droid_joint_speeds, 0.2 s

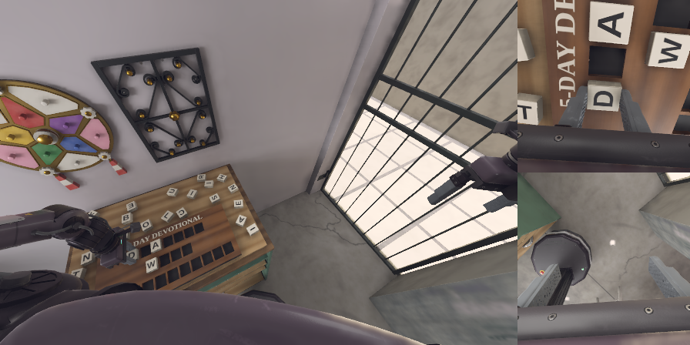R joints -5 132 3 110 -69 37 121, 402 -417 380, 0 0 -100, 0 -100 0, 110. L joints 34 102 -84 110 -40 -5 -139, 230 497 53, 0 0 -100, -81 -58 0, 39. Torso joints 798. Base. Camera 130 13 725, 64 10 -76, 16 -99 0

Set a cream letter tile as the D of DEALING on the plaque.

[0.00, 0.00, 0.00, 0.00, 0.00, 0.00, 0.00, 0.00, 0.00, -0.02, 0.00, -0.01, -0.01, -0.01, 0.00, 0.55, 0.000, 0.000, 0.000, 0.00]
